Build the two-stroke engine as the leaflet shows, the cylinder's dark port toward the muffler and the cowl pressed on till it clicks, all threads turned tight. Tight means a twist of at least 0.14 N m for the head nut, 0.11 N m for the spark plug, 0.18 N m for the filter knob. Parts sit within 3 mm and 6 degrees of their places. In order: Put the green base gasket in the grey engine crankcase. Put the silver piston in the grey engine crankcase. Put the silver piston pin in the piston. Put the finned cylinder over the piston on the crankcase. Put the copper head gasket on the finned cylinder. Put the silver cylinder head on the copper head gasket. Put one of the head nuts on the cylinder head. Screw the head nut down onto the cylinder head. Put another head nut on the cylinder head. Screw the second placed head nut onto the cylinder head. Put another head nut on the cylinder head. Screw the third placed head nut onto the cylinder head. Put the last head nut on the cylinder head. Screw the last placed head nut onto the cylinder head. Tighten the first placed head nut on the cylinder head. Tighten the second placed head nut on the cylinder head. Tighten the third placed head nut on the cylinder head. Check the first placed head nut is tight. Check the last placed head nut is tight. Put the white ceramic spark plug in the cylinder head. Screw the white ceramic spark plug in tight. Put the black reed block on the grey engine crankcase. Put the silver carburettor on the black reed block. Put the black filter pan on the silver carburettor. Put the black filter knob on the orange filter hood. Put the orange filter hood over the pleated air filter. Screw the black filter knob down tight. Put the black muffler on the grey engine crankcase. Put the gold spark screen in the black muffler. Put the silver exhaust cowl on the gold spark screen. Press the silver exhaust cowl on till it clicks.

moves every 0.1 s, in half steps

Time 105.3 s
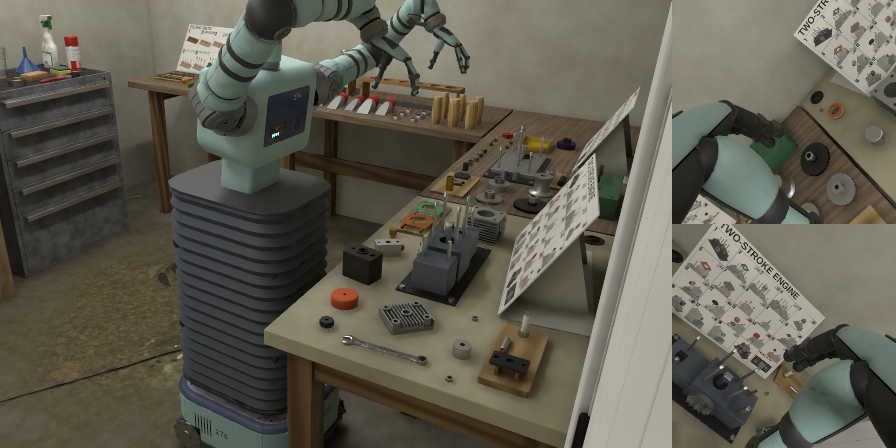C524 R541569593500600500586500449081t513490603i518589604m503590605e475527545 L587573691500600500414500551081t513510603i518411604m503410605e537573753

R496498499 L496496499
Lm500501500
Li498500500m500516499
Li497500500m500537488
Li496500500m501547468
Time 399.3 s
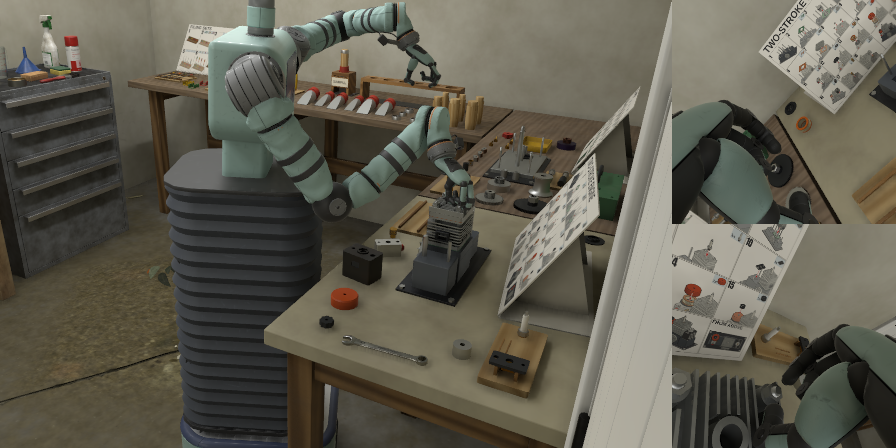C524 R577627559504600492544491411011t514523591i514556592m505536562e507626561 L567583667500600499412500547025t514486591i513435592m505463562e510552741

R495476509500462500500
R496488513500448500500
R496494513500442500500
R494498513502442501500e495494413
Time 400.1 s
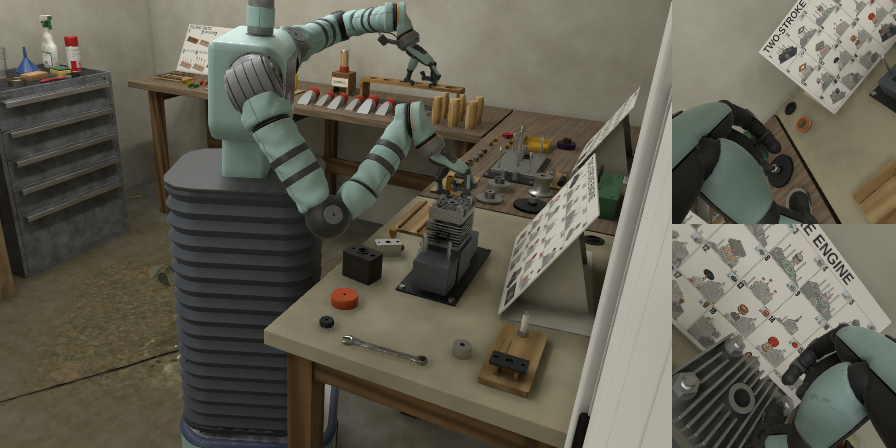C524 R576624565508600496595491470011t514523591i514556592m505536562e504623532 L567583667500600499412500547025t514486591i513435592m505463562e510551742

R496496513502442501500
R495496515502442501500
R495496515502442501500
R497496516502442499500e496468451
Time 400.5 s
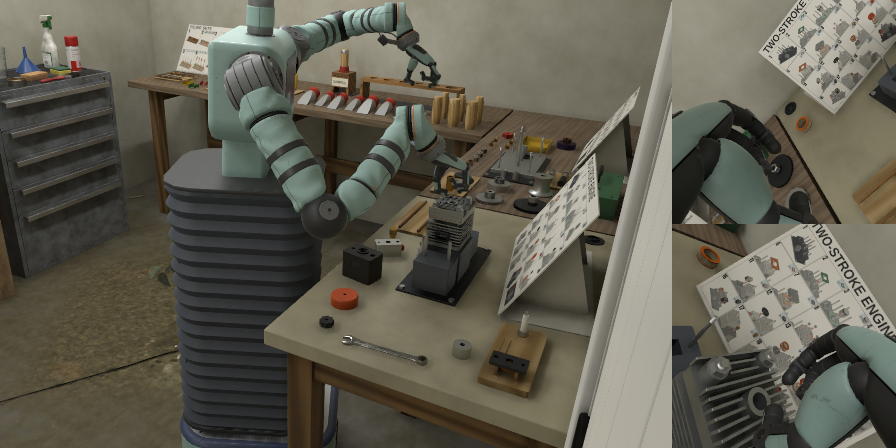C524 R575624569509600500599492513011t514523591i514556592m505536562e503617520 L567583667500600499412500547025t514486591i513435592m505463562e510551742

R497498516502442501500
R496498513502442501500
R498498514504442501500
R497498516502442501500
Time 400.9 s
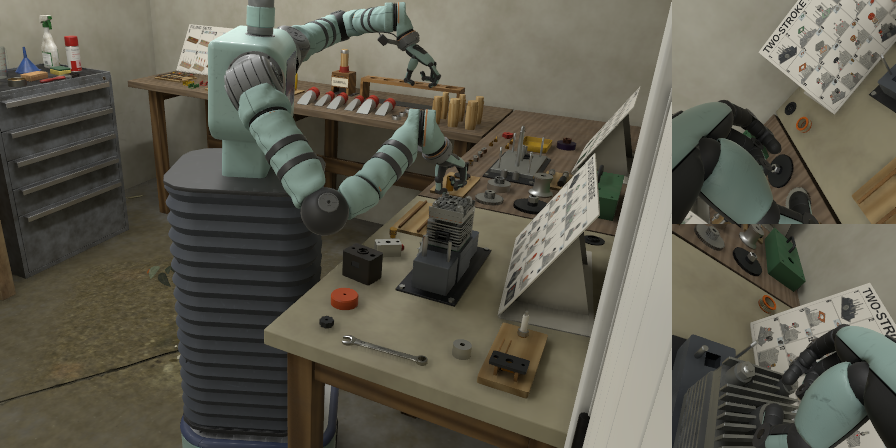C524 R575624573507600504583492555011t514523591i514556592m505536562e503611513 L567583667500600499412500547025t514486591i513435592m505463562e510551741

R497498518502442501500e515488500
R497498516502444501500e520490508
R497498516502444501500e524488510
R497498516502444501500e529486513
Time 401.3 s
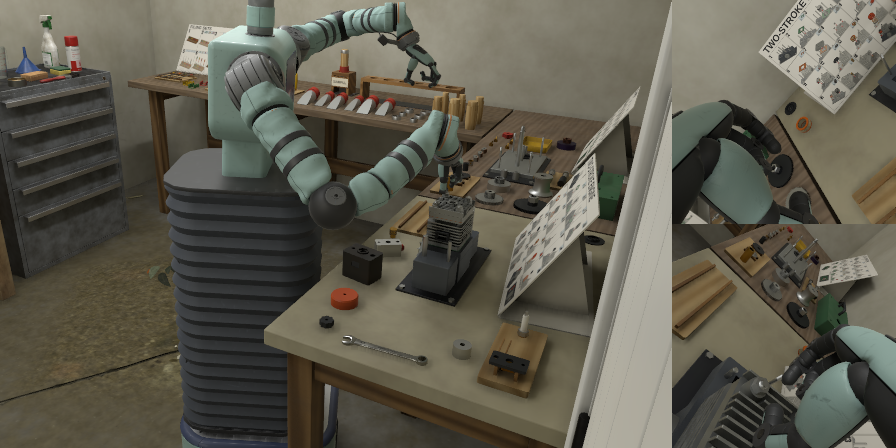C524 R575624577504600507552491585011t514523591i514556592m505536562e508609514 L567583667500600500412500547025t514486591i513435592m505463562e510551741

R498498514500446500500e531486516
R496502511500454500500
R498514508500472500500
R496522505500488500500
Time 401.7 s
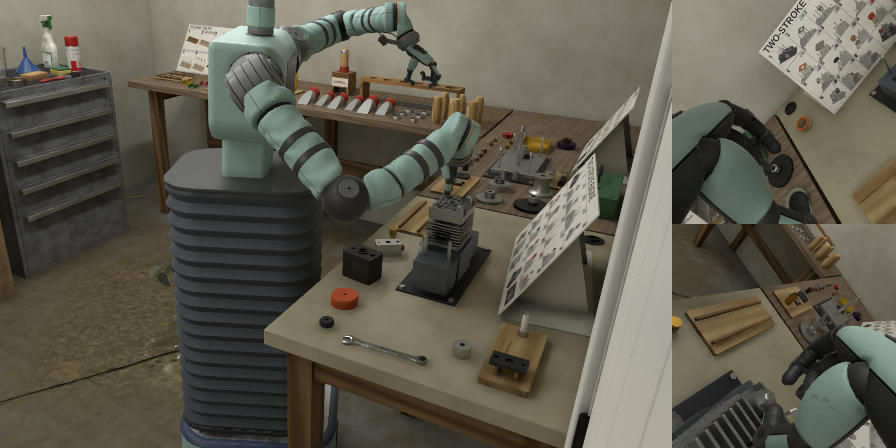C524 R575626580502600509521491597011t514523591i514556592m505536562e513607517 L567583667500600500412500547025t514486591i513435592m505463562e510551742

R495516503500496500500
hold
hold
hold
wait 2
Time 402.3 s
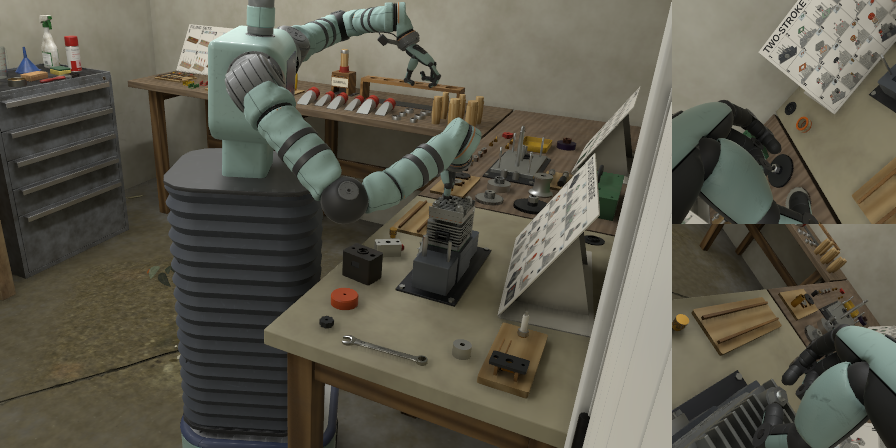C524 R574628580502600509520491598011t514523591i514556592m505536562e512608518 L567583667500600500412500547025t514486591i513435592m505463562e510551742

R500496500
hold
hold
hold
R498498499500488500500t501504500i501495500
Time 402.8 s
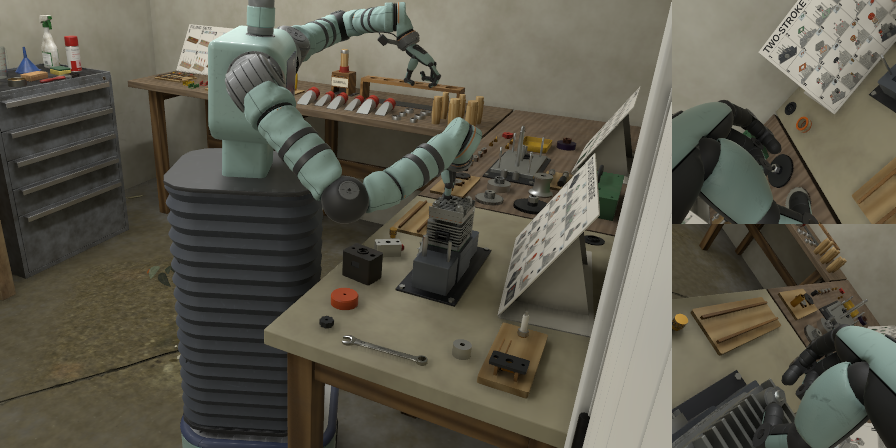C524 R575628580502600509520491598011t514523591i514556592m505536562e513608518 L567583667500600500412500547025t514486591i513435592m505463562e510551742

R498498499500476500500
R498498499500484500500t500504500i500495500
Ri500495500
Rt500502500i501495500
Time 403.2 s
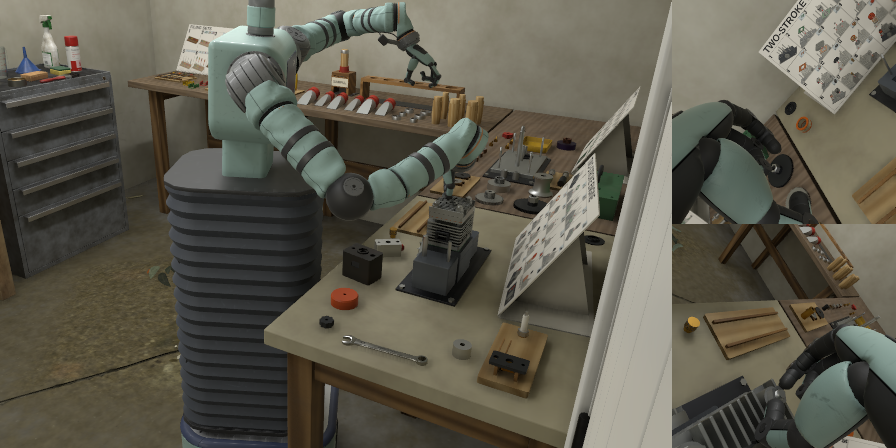C524 R575628580500600509509491599005t515527591i515551592m505536562e515606519 L567583667500600499412500547025t514486591i513435592m505463562e510551742

Rt500502500i501495500
Rt501501498i501496498
Rt500501498m500500499
Rt501504498i501495497
R496498499500498500500m500500498
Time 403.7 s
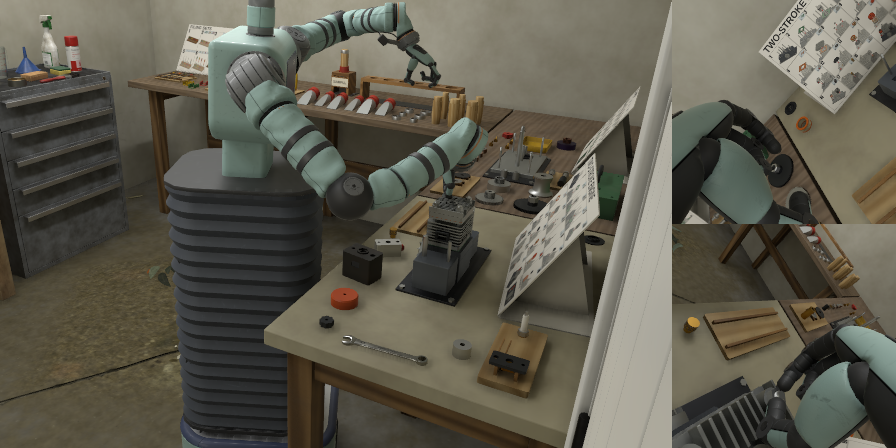C524 R575628581500600509509491599003t515527590i516549592m505537561e515606519 L567583667500600499412500547025t514486591i513435592m505463562e510551742

Ri501494497
R497498497501502498500t501505498i501493497m500500498
R496498499501502498500t501506498
R498498499500498500500i501492496
